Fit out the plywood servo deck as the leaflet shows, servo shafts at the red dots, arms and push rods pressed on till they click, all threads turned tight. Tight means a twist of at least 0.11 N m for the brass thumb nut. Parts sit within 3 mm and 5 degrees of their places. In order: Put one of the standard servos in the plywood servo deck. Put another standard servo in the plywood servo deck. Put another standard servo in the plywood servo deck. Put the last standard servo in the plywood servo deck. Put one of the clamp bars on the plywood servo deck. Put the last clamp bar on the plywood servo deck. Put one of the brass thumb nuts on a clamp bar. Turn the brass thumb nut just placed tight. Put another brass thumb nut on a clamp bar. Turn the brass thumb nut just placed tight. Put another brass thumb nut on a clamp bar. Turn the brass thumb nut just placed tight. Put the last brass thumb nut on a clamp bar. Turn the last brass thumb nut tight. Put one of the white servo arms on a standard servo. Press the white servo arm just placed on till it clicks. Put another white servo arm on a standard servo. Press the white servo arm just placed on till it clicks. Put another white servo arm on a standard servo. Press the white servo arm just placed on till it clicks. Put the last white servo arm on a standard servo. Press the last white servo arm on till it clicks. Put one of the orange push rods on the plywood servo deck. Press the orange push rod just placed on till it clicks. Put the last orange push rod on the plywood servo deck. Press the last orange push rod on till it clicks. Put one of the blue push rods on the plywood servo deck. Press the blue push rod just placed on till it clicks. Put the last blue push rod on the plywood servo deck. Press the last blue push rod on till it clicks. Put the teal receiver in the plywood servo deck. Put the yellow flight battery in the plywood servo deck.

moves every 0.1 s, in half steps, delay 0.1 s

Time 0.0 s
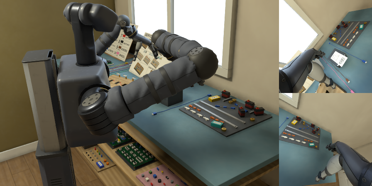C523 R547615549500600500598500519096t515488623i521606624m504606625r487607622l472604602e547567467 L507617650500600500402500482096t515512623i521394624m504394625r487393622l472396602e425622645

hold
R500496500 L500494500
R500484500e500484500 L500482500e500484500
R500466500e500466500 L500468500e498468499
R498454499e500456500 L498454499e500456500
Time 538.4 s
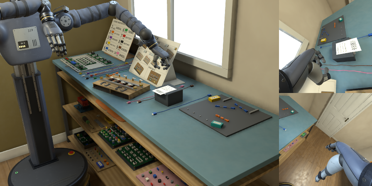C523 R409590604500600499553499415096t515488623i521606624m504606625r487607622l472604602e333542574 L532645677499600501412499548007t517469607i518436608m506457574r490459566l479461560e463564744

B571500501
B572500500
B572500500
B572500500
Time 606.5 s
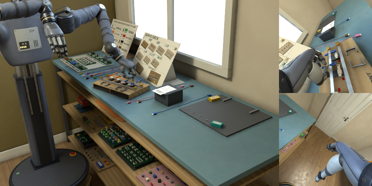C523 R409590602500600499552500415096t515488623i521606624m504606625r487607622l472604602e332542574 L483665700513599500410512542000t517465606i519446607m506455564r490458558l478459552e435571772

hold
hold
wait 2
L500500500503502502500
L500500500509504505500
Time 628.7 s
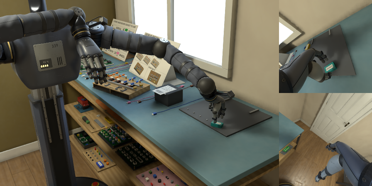C523 R462590517500600499552500415096t515488623i521606624m504606625r487607622l472604602e385542488 L587669572500600500440500420039t515480624i524426625m507427625r490460566l479461560e527595613

L498520499
L498512499
L500506500
hold
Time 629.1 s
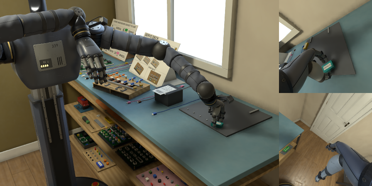C523 R462590517500600499552500415096t515488623i521606624m504606625r487607622l472604602e385542488 L587674572500600500440500420039t515480624i524426625m507427625r490460566l479461560e526597612

L500500500
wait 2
Lt500495500i500505500m500504500
hold
Lt500495500i500505500m500504500
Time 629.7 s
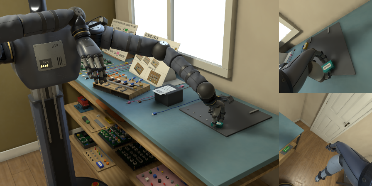C523 R462590517500600499552500415096t515488623i521606624m504606625r487607622l472604602e385542488 L587674572500600500440500420035t515478624i524428625m507428625r490460566l479461560e526597612

Lt500496500i500505500m500504500
Lt500496500i500505500m500504500
Lt500496500i500505500m500504500
Lt500501500i500501500m500505500
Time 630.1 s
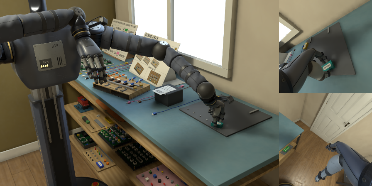C523 R462590517500600499552500415096t515488623i521606624m504606625r487607622l472604602e385542488 L587674572500600500440500420026t515474625i524433625m507433625r490460566l479461560e526597612

Lt500496499i500502500m500501500
Lt501491498i499503499m500502499r500499498l500500498
Lt501486496i499505498m499503498r500500497l500500497
Lt501488497
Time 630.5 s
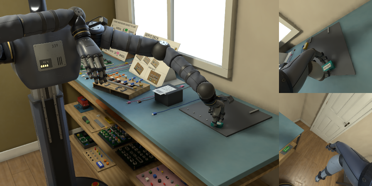C523 R462590517500600499552500415096t515488623i521606624m504606625r487607622l472604602e385542488 L587674572500600500440500420024t515474624i524434626m507434625r490460565l479461559e526597612

Lt501488497i499507498m500506498r500500497l501500497
Lm500506498r500500497
Ll501499498
Lr500500497l500500498
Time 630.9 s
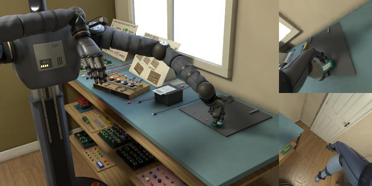C523 R462590517500600499552500415096t515488623i521606624m504606625r487607622l472604602e385542488 L587674572500600500440500420023t515472624i523434625m506434625r491460561l479461555e526597612

hold
L500496500r499500497l500500498
L500490500
L499480502
L499468502t500489497r500499499l500499499
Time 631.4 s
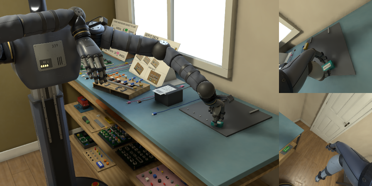C523 R462590517500600499552500415096t515488623i521606624m504606625r487607622l472604602e385542488 L587673572500600500440500420023t515472624i523434625m506434625r490460558l479460553e527597612

L500454500
L497440498500502500500
L491430495500508500500r500499499l500499499
L478426489500518500500e506464532
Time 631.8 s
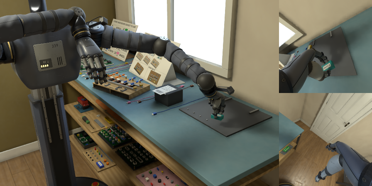C523 R462590517500600499552500415096t515488623i521606624m504606625r487607622l472604602e385542488 L587664572500600500439500420023t515473624i523434625m506434625r490460557l479459552e527593616

L465424481500530500500
L447424472499544502500r500498499
L432424466501558503500
L423424461502566501500
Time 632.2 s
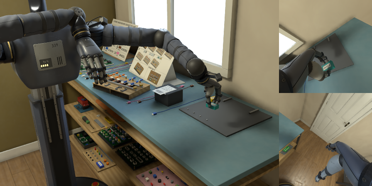C523 R462590517500600499552500415096t515488623i521606624m504606625r487607622l472604602e385542488 L580648568500600500424500435023t515473624i523434625m506434625r490459556l478459551e528586625

L421424457500568500500
L424430459499564502500
L435438465499558502500
L449452472499546502500
